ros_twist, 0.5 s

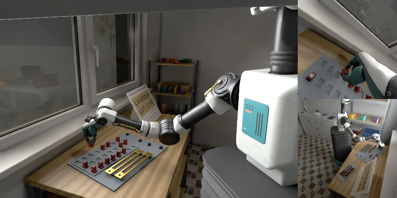R 566 -517 90, 0 0 -100, 75 -67 0, 5, tips 15 30 125, 16 58 126, 6 44 70, -10 40 62, -21 40 57. Base. Camera 492 400 544, -24 -94 -25, -97 24 2

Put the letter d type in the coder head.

twist: {linear: {x: -0.113, y: -0.089, z: 0.006}, angular: {x: -0.01, y: 0.00, z: 0.40}}
gripper: {position: 0.000}
thumb: {thumb_x: 0.000, thumb_y: 0.000, thumb_z: 0.000}
index: {index_x: 0.000, index_y: 0.000, index_z: 0.000}
middle: {middle_x: 0.000, middle_y: 0.000, middle_z: 0.000}
ring: {ring_x: 0.000, ring_y: 0.000, ring_z: 0.000}
little: {little_x: 0.000, little_y: 0.000, little_z: 0.000}
cmd_vel: {linear: {x: 0.000, y: 0.000}, angular: {z: 0.000}}
